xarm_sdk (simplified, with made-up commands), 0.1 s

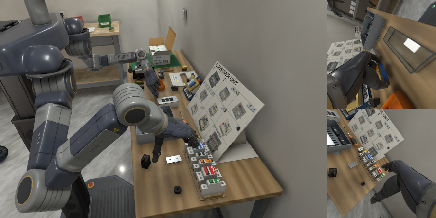R 401 -398 226, 0 0 -100, 91 43 0, 96, tips 15 -12 123, 21 106 124, 4 106 125, -13 107 122, -28 104 102. L 444 284 31, 40 -2 -92, 10 99 2, 39, tips 16 -10 124, 15 -83 125, 6 -45 63, -10 -43 56, -22 -42 51. Base. Camera 315 -818 656, 13 82 -56, 98 -18 -4
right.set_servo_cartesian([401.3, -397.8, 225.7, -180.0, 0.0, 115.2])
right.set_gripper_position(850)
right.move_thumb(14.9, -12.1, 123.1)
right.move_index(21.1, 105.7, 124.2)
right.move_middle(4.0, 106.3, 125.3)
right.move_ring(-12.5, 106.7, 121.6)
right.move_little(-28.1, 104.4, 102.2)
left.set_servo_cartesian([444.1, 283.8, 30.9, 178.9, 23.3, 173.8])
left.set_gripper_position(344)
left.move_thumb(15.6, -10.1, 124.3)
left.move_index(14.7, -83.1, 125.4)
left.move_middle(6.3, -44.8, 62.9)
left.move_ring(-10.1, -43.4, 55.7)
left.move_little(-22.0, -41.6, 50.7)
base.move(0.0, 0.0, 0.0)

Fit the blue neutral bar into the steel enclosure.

right.set_servo_cartesian([401.3, -398.0, 225.5, -180.0, 0.0, 115.2])
left.set_servo_cartesian([441.0, 284.0, 29.9, 178.8, 31.7, 174.3])
left.set_gripper_position(208)
left.move_thumb(16.7, -32.8, 121.6)
left.move_index(17.1, -60.2, 122.3)
left.move_middle(6.3, -44.8, 62.8)
left.move_ring(-10.4, -42.8, 56.0)
left.move_little(-21.7, -41.6, 50.6)
base.move(0.2, 0.1, 0.0)
